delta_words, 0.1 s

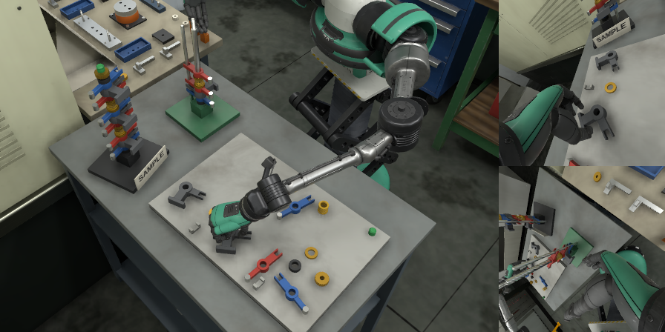R -140 832 1262, 51 17 -84, -42 90 -8, 96, tips 15 -12 123, 21 106 124, 4 106 125, -13 107 122, -28 104 102. L -58 1008 619, 0 100 0, 99 0 -11, 24, tips 15 -19 124, 15 -73 125, 6 -44 74, -10 -40 66, -21 -39 59. Base. Camera 1079, -1 77 63, 100 1 0

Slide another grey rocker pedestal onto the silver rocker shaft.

R right 0t500500500r500500500l500500500 L left 6 down 19 away 1 close 4t500496500i500504500m499500500r500500500l500499499 B500500500
